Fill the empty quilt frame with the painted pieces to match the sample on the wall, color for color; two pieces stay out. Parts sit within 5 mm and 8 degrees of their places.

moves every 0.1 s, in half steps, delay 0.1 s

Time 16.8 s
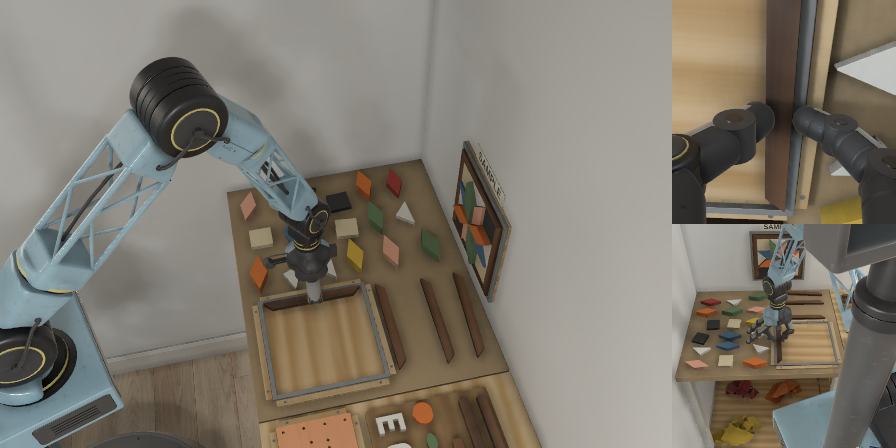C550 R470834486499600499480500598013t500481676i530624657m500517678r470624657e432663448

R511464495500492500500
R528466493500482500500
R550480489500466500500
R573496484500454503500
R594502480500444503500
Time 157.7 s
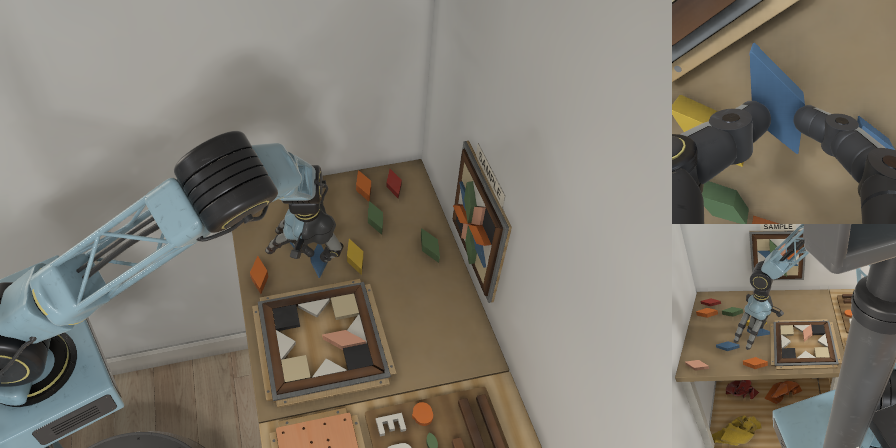C550 R473826505506599513408500539016t500478676i530611667m500517679r470611667e450674420

R512500392497516500500
R511500397498516499500e483472443
R509500403500514500500e484476444
R509500417499512502500e487482453
R508500439499510502500e491486468
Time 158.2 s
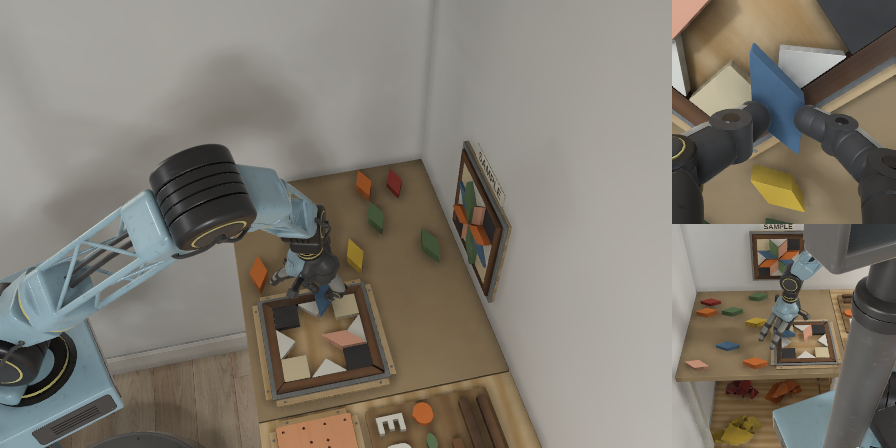C550 R476826478507599512414500552016t500478676i530611667m500517679r470611667e446666405

R504506464e495494484
R503512482498504499500e501502498
R501512496e504506505
Re502502504
hold
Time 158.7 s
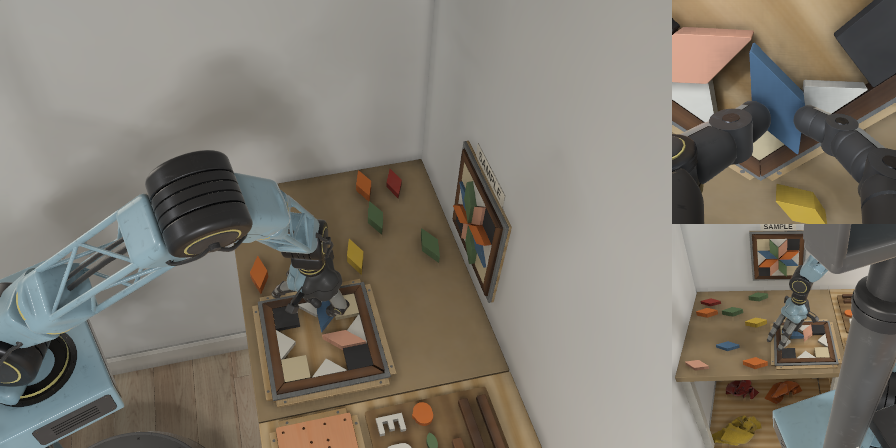C550 R477828471508599511417500555016t500478676i530611667m500517679r470611667e445665401

hold
R499502502
R500504503
R500506503
R500508500
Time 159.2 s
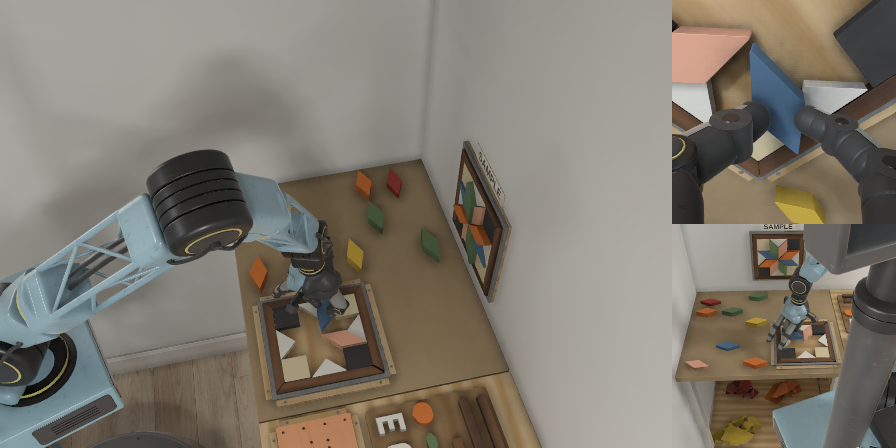C550 R477828472508599511417501555016t500478676i530611667m500517679r470611667e445665401

R500510500
R500510500
R500508500
R500508500
R500508500
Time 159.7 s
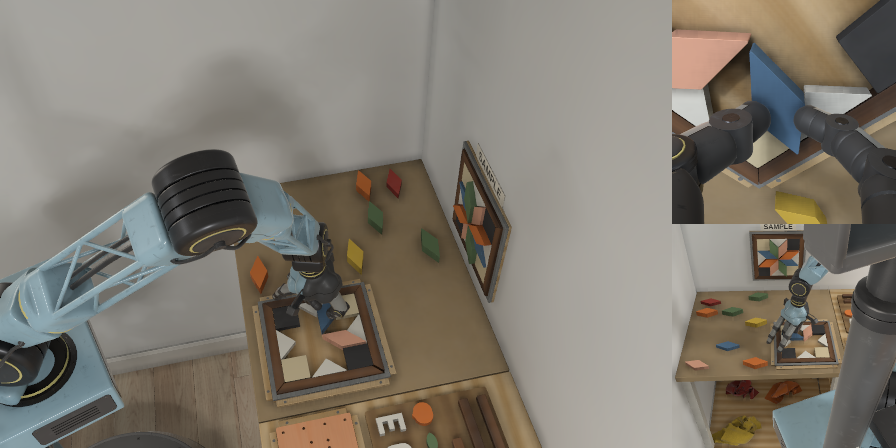C550 R477831472508599511417500555016t500478676i530611667m500517679r470611667e446667403

R500510500
R500508500
R500508500
R500506500
hold
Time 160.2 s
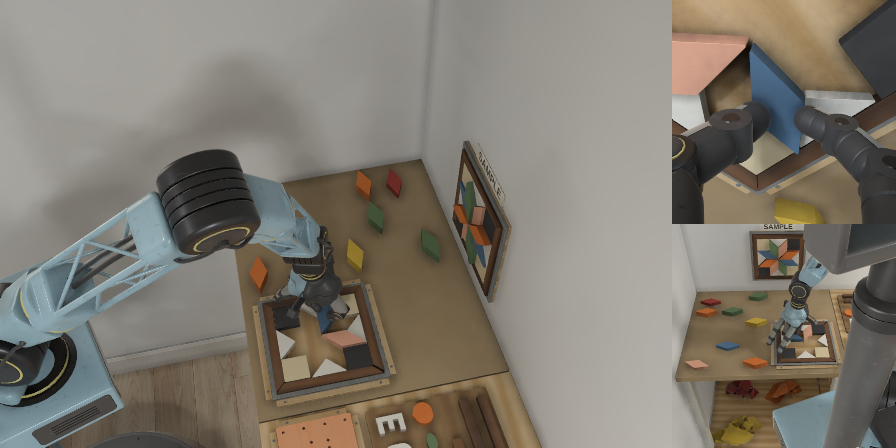C550 R477833472508599511417501555016t500478676i530611667m500517679r470611667e447668404

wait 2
Rt500502499i500504498m500497499r500503498
Rt500499499i500510493m500502499r500509493
Rt500498499i500512491m500505499r500512490
Rt500497500m500505500r500510492
hold
Ri500502498
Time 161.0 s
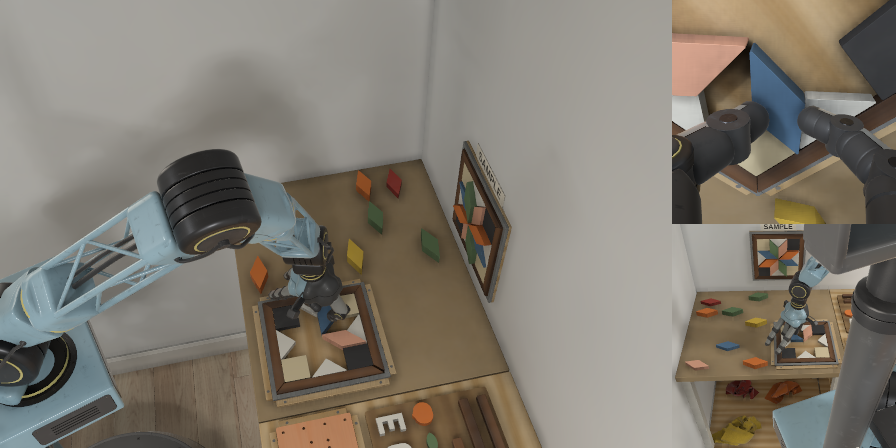C550 R477833472508599511417501555022t500477676i530623659m500521678r470622658e447668404

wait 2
Ri500503497
hold
R500490500
R499478502
R496470509500498500500
R492472521500496500500
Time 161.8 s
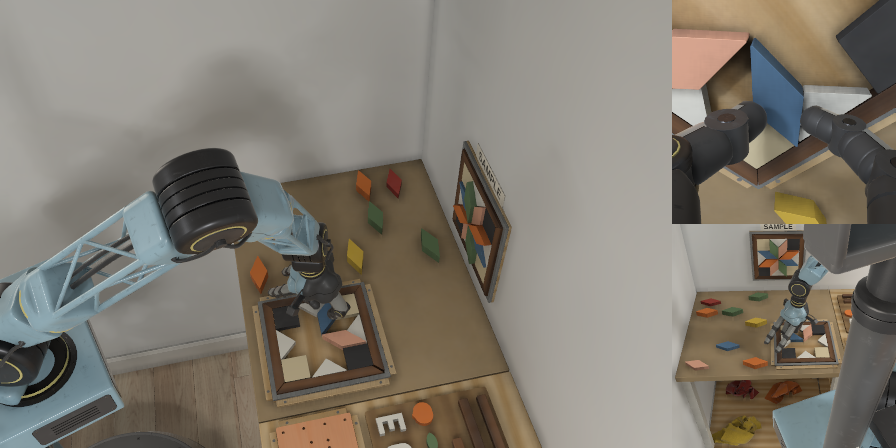C550 R477830472508599511417501555024t500475676i530622659m500522678r470625657e446667403

R485482544500492500500
R477494565500490500500
R471500583500486500500
R467500595500486500500
R465500598500486500500
